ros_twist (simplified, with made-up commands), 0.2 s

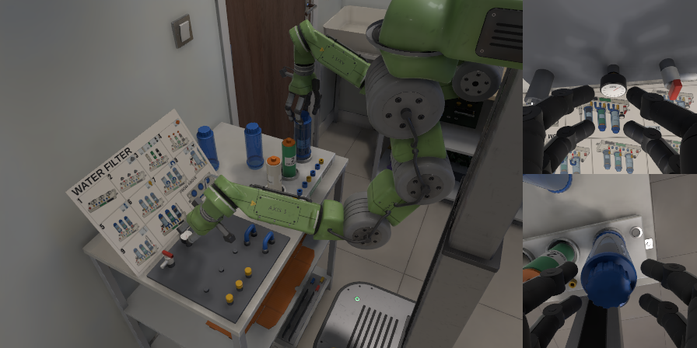R 430 -195 211, 0 0 -100, -19 -98 0, 56, tips 18 -36 146, 18 36 146, -18 36 147, -18 -36 146. L 527 288 106, 56 -10 -82, 18 98 0, 28, tips 18 22 147, 18 -22 147, -18 -22 147, -18 22 147. Base. Camera -12 793 912, 40 -64 -66, -87 -49 -5

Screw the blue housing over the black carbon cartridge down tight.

right_twist: {linear: {x: 0.000, y: 0.003, z: -0.003}, angular: {x: -0.01, y: -0.02, z: 1.61}}
right_gripper: {position: 0.056}
right_thumb: {thumb_x: 0.000, thumb_y: 0.000, thumb_z: 0.000}
right_index: {index_x: 0.000, index_y: 0.000, index_z: 0.000}
right_middle: {middle_x: 0.000, middle_y: 0.000, middle_z: 0.000}
right_ring: {ring_x: 0.000, ring_y: 0.000, ring_z: 0.000}
left_twist: {linear: {x: 0.000, y: 0.000, z: 0.000}, angular: {x: 0.00, y: 0.00, z: 0.00}}
left_gripper: {position: 0.028}
left_thumb: {thumb_x: 0.000, thumb_y: 0.000, thumb_z: 0.000}
left_index: {index_x: 0.000, index_y: 0.000, index_z: 0.000}
left_middle: {middle_x: 0.000, middle_y: 0.000, middle_z: 0.000}
left_ring: {ring_x: 0.000, ring_y: 0.000, ring_z: 0.000}
cmd_vel: {linear: {x: 0.000, y: 0.000}, angular: {z: 0.00}}
